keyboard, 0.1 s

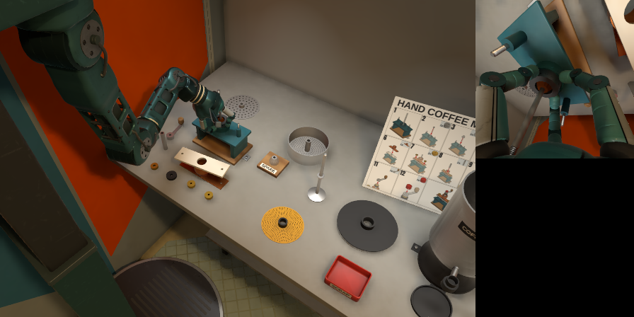R -88 905 948, 18 95 24, -98 15 14, 41, tips 0 -35 152, 14 8 151, -30 18 152. Base. Camera 1774, -2 75 66, 100 2 0

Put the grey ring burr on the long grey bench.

> x15 index 17 9 7
